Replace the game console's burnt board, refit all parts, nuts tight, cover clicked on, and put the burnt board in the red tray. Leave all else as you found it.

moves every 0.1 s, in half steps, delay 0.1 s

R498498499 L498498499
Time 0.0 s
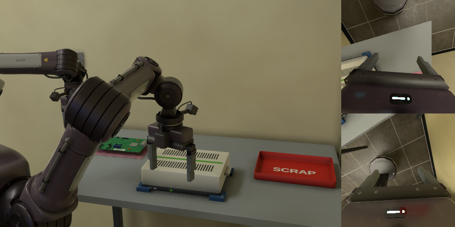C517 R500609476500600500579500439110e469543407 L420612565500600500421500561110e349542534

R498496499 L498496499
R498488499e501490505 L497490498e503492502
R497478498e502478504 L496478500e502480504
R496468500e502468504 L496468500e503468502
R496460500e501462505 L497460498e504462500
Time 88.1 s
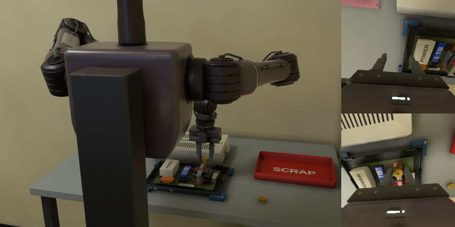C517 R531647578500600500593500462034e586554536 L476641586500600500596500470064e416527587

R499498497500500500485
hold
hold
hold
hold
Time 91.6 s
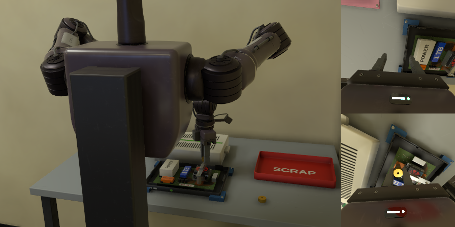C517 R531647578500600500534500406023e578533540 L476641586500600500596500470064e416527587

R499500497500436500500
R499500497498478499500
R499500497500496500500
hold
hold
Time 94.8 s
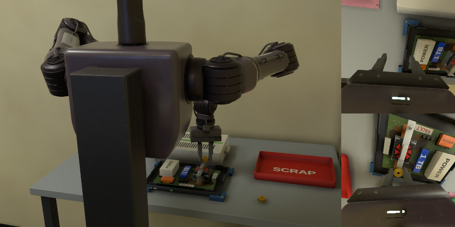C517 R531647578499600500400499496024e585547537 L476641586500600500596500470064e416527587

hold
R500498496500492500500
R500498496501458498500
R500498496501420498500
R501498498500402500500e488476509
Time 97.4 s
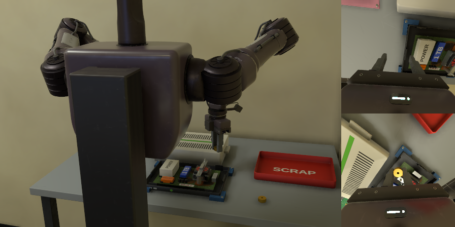C517 R546640587500600500536500407023e583530535 L476641586500600500596500470064e416527587

R585514548501572498500e510542503
R561542534501574498500e507558509
R537568520501572498500
R515580506501562498500
R502574501502548501500
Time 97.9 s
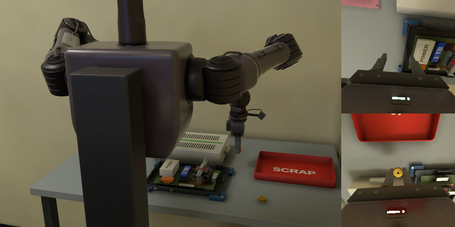C517 R566649598500600499469499405023e585542536 L476641586500600500596500470064e416527587

R497556498502528501500
R497536498501512498515
R497516498
hold
hold
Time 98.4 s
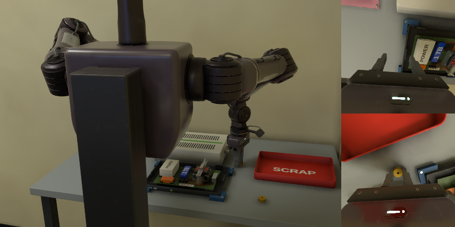C517 R566662598500600500446500416023e583551538 L476641586500600500595500470064e416527587

hold
R498502496
hold
hold
R498480496
R498456496500500500500
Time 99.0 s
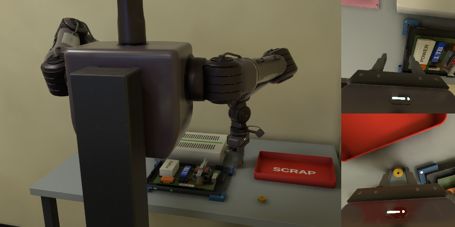C517 R566662599500600500446500416038e583551538 L476641586500600500596500470064e416527587

R497432498502502501500
R492422490500508500505
R475426476500526500500
R454440459500546500513
R439466445498564499500
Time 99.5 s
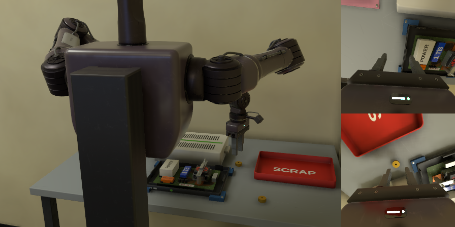C517 R564646596500600501439500421038e588543533 L476641586500600500596500470064e416527587

R429486439498574499519
R424496436500578500500e505512496
R422498435499582502508e499512502
R422498435499582502500
R427500436500578500503e491516511
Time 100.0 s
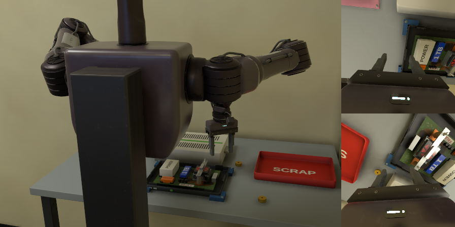C517 R545641580500600500403500478066e591544530 L476641586500600500596500470064e416527587

R435504445500564500500e485510517
R446506454500548500500e481500521
R462508466500528500500e485494517
R476508479e487494513
R488506488e493496508
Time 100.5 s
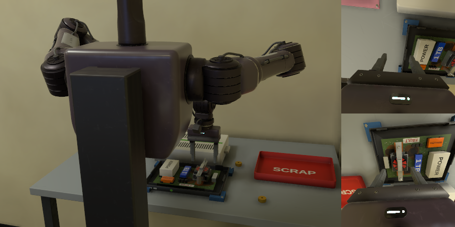C517 R529643567500600501404500529069e588546533 L476641586500600500596500470064e416527587

R498502496
hold
hold
hold
R499522497
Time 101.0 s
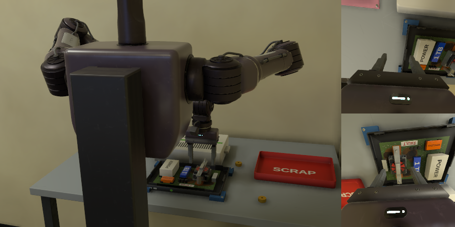C517 R528644566500600501405500530069e587545534 L476641586500600500595500470064e416527587

R499542497
R499546497
R500538500
R498522499500500500500
hold
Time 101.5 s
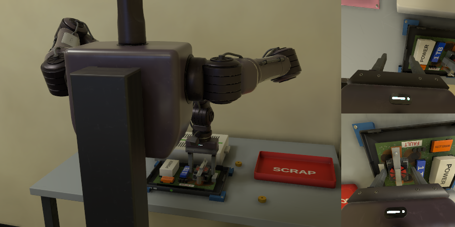C517 R528654566500600500405500530069e586551536 L476641586500600500596500470064e416527587

hold
R499498497500500500477
hold
R501498498
hold
hold
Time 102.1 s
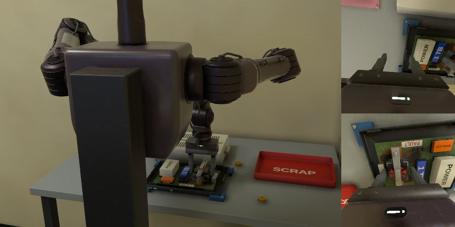C517 R528654566500600500405500530059e586551536 L476641586500600500596500470064e416527587

hold
hold
hold
R499480497
R499460497
R498448499
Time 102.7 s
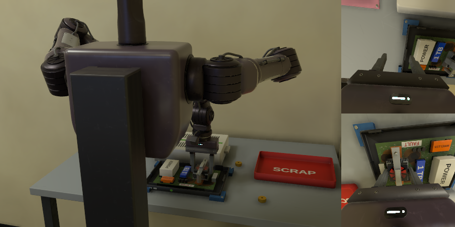C517 R528651566500600500405500530055e586550536 L476641586500600500596500470064e416527587

R498446499
R499444497
R502448497e501468494 L502500497
R515458490e513460482 L517504491
R533468480e520464470 L536508486
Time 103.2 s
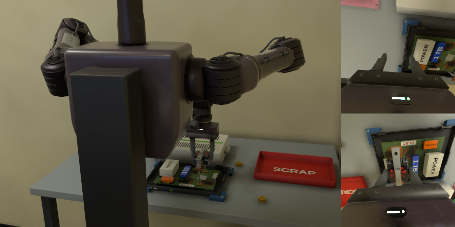C517 R528637566500600500405500530055e588543533 L477641586500600500596500470064e416527587

R548482475e530474457 L558514481
R555494470 L572520477
R559498467 L567520477
R558498469 L555516482
R553498469 L537514485
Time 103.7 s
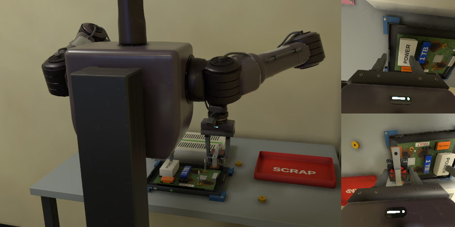C517 R542634558500600500405500530055e596537521 L493646581500600500596500470064e431532588

R552498471 L522510490
R552504471 L509504496
R550514471
R540530475
R529544482 L497500498
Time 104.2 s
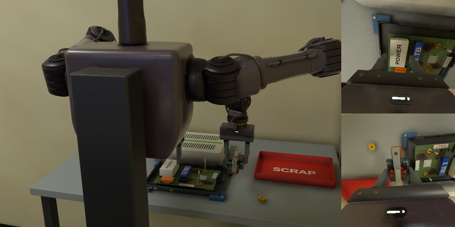C517 R557637551500600500405500530055e604540503 L498648580500600500596500470064e438535588

R514554492
R505558496
R499558497
R497554498
R497544498
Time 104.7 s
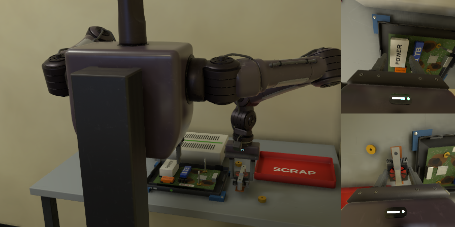C517 R560653549500600500405500530055e605547502 L498648580500600500596500470064e437535588

R498532499500500500515
R498514499
hold
hold
hold
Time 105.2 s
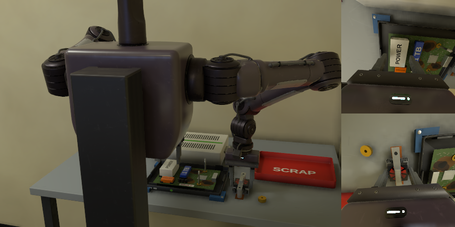C517 R560659549500600500405500530056e604550505 L498648579500600500595500470064e438535588

hold
hold
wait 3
R497498498 L496498500
hold
hold
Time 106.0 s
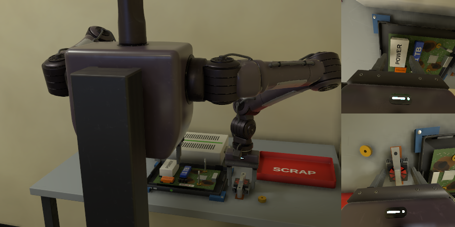C517 R560659549500600500405500530070e604550505 L498648580500600500596500470064e437535588

hold
R498476499 L499516502
R496454500500500500496 L500534504
R489438507e500472500 L501536503
R479432516500500500481 L500528500500502500477
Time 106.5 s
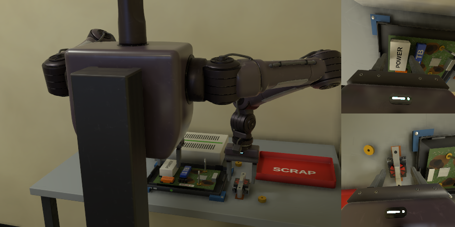C517 R560653549500600500405500530070e605548503 L498653580500600500596500470064e438538589

R456450535 L497518501
R434472552500500500468
R427480561 L497498501
R431482557500500500491e453488584
R447488543
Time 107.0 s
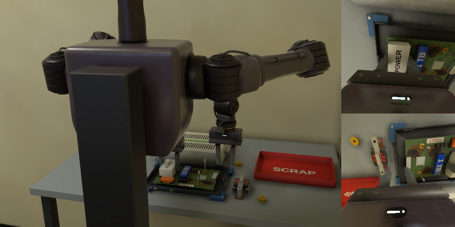C517 R546642562500600500404500530037e599543517 L498656581500600500595500470050e440540589

R463492527
R480496514
hold
hold
hold
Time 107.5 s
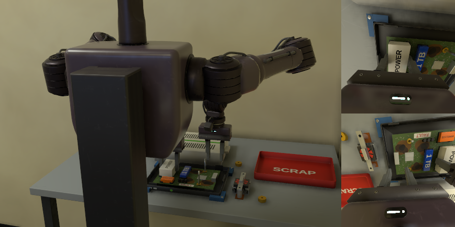C517 R539641567500600500405500530037e593542527 L498656581500600500595500470049e440540589

R497498498
L498494499
L497474498
L491454499
L463456508e461464500
R494500499 L431468518e434464501
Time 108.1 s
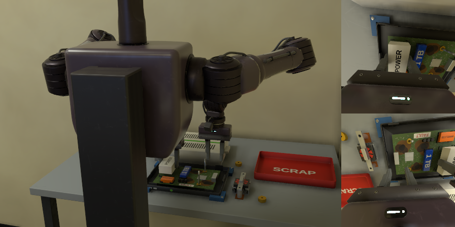C517 R539641568500600500404500530037e593542527 L497651581500600500595500470049e438537589

R475508506 L410482523
R452516514 L401494525e407502501
R428526520 L401508525e399522498
R413532525 L412520522e408540494
R416532524 L445540514e441560498
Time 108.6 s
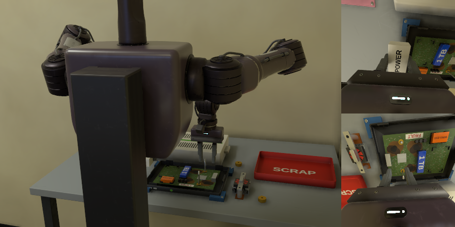C517 R530645570500600500404500530037e587545535 L474648587500600500595500470049e414534588

R429528518 L477556503e482562503
R452524511 L497550498e500552504
R473518507 L504534498500498500514e501542503
R489508503 L503516495e497526501
L500504496
